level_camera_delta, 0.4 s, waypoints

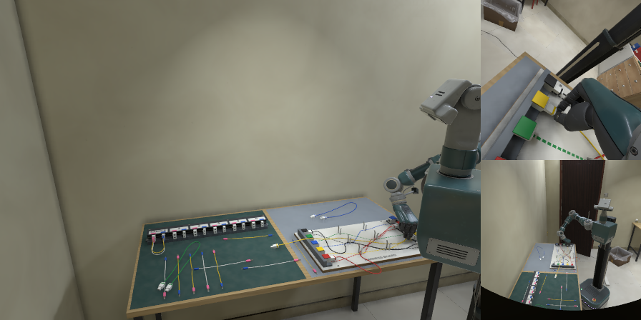R 703 707 1134, -2 100 -1, 22 0 -98, 0, tips 13 42 124, 16 53 126, 6 44 64, -10 42 57, -22 41 52. Base. Camera 745, -1 29 96, 100 2 0

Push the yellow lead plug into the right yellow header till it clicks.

R498501501500500499517t502483500i498517498m500500509r500498507l501498508 B500499498
